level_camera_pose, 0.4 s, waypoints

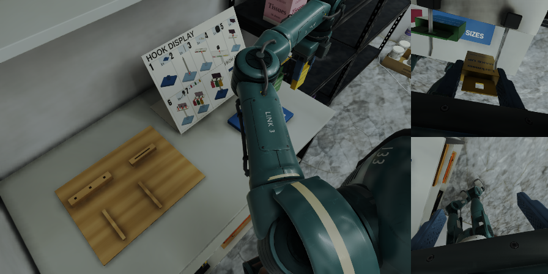R 595 386 516, -1 100 -4, 100 1 -9, 110. L 284 522 617, 0 100 0, 71 0 70, 49. Base. Camera 756, -2 81 58, 100 2 0
R649596379499600496600501491110 L571631404500600500571500570049 B500500500

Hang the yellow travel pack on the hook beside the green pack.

R649596379498600497600501491110 L570633410500600500571500571047
